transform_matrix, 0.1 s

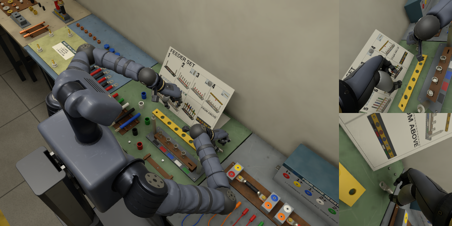R 565 -166 835, 6 -46 -88, 99 13 0, 15, tips 15 25 125, 16 68 125, 6 43 75, -10 40 66, -22 40 60. L 480 80 1003, 0 0 -100, -82 57 0, 14, tips 15 -27 124, 15 -67 126, 6 -44 74, -10 -40 66, -21 -39 60. Base. Camera -94 -491 2027, 42 43 -80, 72 -70 0
right matrix: -0.113 0.992 0.060 0.565 0.877 0.128 -0.464 -0.166 -0.467 0.000 -0.884 0.835; gripper: 0.015; thumb: 0.015 0.025 0.125; index: 0.016 0.068 0.125; middle: 0.006 0.043 0.075; ring: -0.010 0.040 0.066; little: -0.022 0.040 0.060
left matrix: -0.571 -0.821 -0.001 0.480 -0.821 0.571 0.002 0.080 -0.002 0.002 -1.000 1.003; gripper: 0.014; thumb: 0.015 -0.027 0.124; index: 0.015 -0.067 0.126; middle: 0.006 -0.044 0.074; ring: -0.010 -0.040 0.066; little: -0.021 -0.039 0.060
base: 0.000 0.000 0.000

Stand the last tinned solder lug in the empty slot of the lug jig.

right matrix: -0.082 0.996 0.043 0.564 0.880 0.093 -0.465 -0.166 -0.467 0.000 -0.884 0.824; gripper: 0.016; thumb: 0.015 0.025 0.124; index: 0.015 0.069 0.125; middle: 0.006 0.043 0.074; little: -0.021 0.040 0.060
left matrix: -0.571 -0.821 -0.001 0.480 -0.821 0.571 0.002 0.079 -0.002 0.002 -1.000 1.003; index: 0.016 -0.067 0.126; little: -0.022 -0.039 0.059
